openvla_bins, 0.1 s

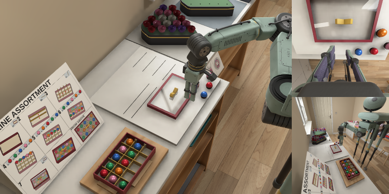R 189 -18 1471, 0 67 74, 52 -63 57, 32. Base. Camera 1183, 0 -66 -75

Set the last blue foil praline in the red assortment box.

137 121 138 128 128 128 69 128 128 128
